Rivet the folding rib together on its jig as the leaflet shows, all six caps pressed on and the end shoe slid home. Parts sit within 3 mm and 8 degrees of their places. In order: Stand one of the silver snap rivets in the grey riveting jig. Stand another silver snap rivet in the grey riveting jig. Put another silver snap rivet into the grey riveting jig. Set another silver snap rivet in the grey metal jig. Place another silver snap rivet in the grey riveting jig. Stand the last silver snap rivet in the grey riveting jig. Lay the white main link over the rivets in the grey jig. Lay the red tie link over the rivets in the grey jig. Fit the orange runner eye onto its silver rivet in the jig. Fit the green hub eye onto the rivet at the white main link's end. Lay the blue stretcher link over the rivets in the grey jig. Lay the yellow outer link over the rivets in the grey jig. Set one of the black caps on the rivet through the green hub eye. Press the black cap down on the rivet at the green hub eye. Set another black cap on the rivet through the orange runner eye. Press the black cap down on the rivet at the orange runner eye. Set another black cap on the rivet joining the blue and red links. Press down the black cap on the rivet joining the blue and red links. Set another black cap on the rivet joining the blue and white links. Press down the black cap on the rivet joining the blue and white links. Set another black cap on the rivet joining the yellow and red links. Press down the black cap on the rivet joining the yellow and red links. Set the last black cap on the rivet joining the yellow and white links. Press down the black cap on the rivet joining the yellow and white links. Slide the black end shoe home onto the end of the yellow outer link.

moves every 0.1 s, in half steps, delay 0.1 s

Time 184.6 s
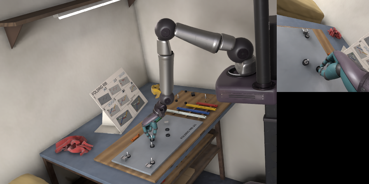C523 R478717601501600500401500511000t515536625i516556625m507544571r490541564l479539558e518579595

Rt500496500i500503500
Rt500494500i499505500
Rt500496500i499506500m500500501r500500501l500500501
Rm500500502r500500502
Rl500500502
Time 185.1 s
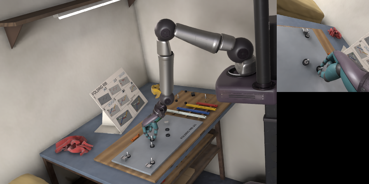C523 R478717601500600500401500511007t515531625i515561625m507544573r490541565l479539558e518579595

hold
Rm500500501
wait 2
R502478501
R503460505
R515450533502504501500
R530458565500508500500e525462539
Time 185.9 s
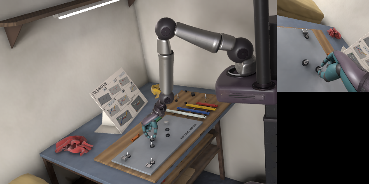C523 R478714601500600500401500511007t515531625i515562625m507544574r490541566l479539560e521574596

R540472600500514500500e525476564
R548484619499516502500e525486584
R552492630499518502500
R555496632500518500500
R554498634500518500500
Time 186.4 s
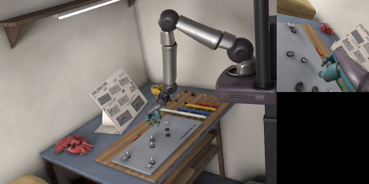C523 R486709623500600500402500521007t515531625i515562625m507544574r490541566l479539560e526571612

R555500632500518500500
R554500634500518500500
R554498634500520500500
R554498634500520500500
R554498631500518500500
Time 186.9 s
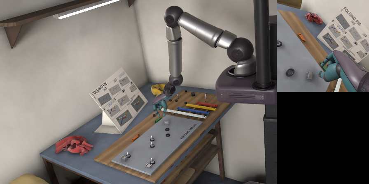C523 R497709650500600500406500533007t515531625i515562625m507544574r490541566l479539560e535571632

R555500632500518500500
R552500632500518500500
R554500634500518500500e566514574
R555498632500518500500e570514569
R555498632502518501500e576518569
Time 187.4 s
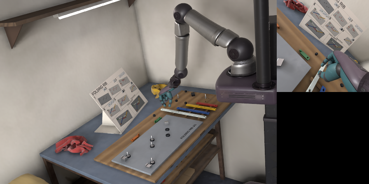C523 R508709678500600500411500545007t515531625i515562625m507544574r490541566l479539560e549574648

R554498631502520501500e583522569
R552498632502520501500e587528568
R554500631500518500500e595532567
R552500627500518500500
R551502621500516500500e584542552
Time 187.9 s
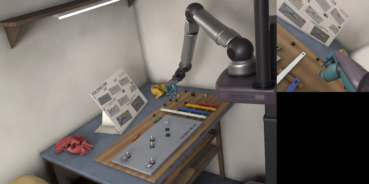C523 R518709705500600500418500557007t515531625i515562625m507544574r490541566l479539560e568579663

R543504606502516501500e546538532
R536508589502512501500
R523514560502508501500
R515516538500506500500
R509514518
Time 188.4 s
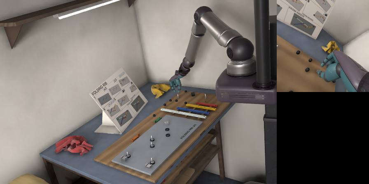C523 R526711725499600500423500564007t515531625i515562625m507544574r490541566l479539560e573587668

hold
hold
hold
hold
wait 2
R501498496
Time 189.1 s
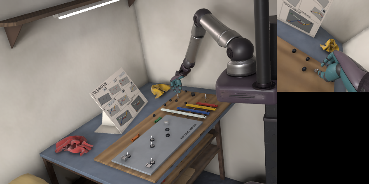C523 R527713727500600499424500565007t515531625i515562625m507544574r490541566l479539560e573588668

R499500494
hold
hold
hold
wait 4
R501510498
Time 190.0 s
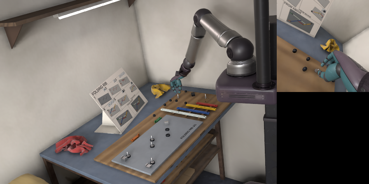C523 R527713726500600499424500565007t515531625i515562625m507544574r490541566l479539560e573588668

R501522498
R501532498
R501532498
R500526497
R501518498503500500500
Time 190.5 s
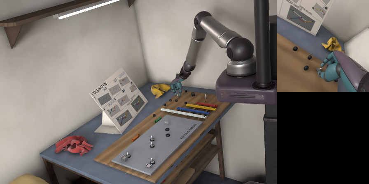C523 R527719726500600499424500565007t515531625i515562625m507544574r490541566l479539560e573593670

R501510498
hold
hold
R500498497t500506500i500495500
hold
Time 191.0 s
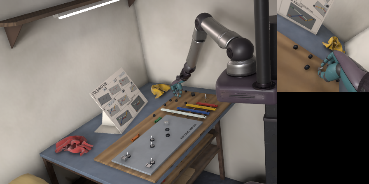C523 R527720726500600500424500565006t515532625i515561626m507544574r490541566l479539560e574594670

R500500497t500506500i501494500
Rt500506500i501494500
Rt500505500i501494500
Rt500503499i500497499
Rm500500499r500500499l500500499
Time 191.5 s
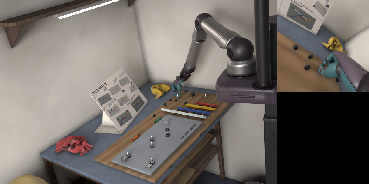C523 R527720726500600500424500565000t515538625i516556627m507544574r490541566l479539560e574594670

Rm500500498l500500498
Rt501503499r500500498
hold
hold
R500480490500498500500
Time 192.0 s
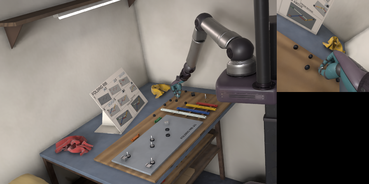C523 R527721726500600500424500565000t515538625i516556626m507544572r490541564l479539558e574594670

R498462480
R491450454500494500500
R483452422500490500500
R477462391500486500500
R474472373500484500500
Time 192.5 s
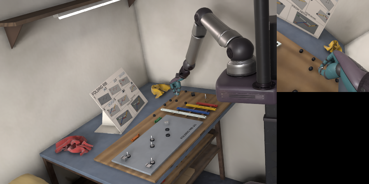C523 R524713716500600500421499561000t515538625i516556626m507544572r490541564l479539558e572584666

R471482364500484500500
R473488362500484500500
R473494362498484499500
R473496362498482499500
R471498361498482499500
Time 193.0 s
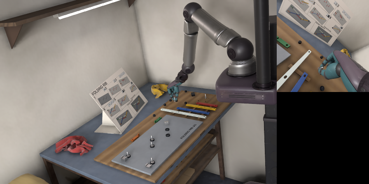C523 R518710688500600500414500551000t515538625i516556626m507544572r490541564l479539558e556575654

R471498361500482500500
R470498362500482500500
R470498362500484500500
R471500361500484500500
R471500361500482500500
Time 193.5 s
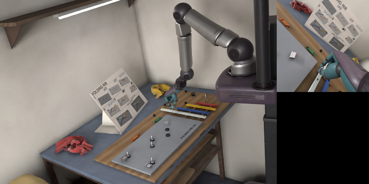C523 R512710659500600500409500540000t515538625i516556626m507544572r490541564l479539558e542572639

R473500362500482500500e439498417
R471500364500482500500e441498414
R473500362498482499500e446500410
R471500364498482499500
R473502368498484499500
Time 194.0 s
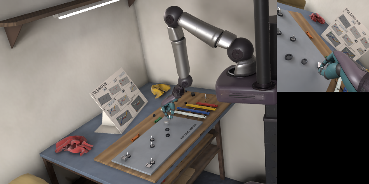C523 R505710631500600500404500528000t515538625i516556626m507544572r490541564l479539558e530571622

R474504376499484502500
R480508391499486502500
R483510409500488500500
R488514436500492500500
R491516460
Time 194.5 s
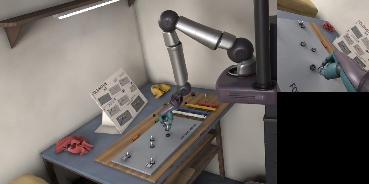C523 R501712609500600500402500519000t515538625i516556626m507544572r490541564l479539558e523573606

R498514480
hold
hold
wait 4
R503498503
hold
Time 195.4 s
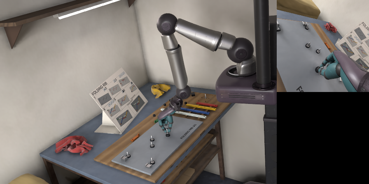C523 R500714606500600500402500518000t515538625i516556626m507544572r490541564l479539558e522575605

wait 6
R502504501
R502510501
R502514501
R502516501
R502514501
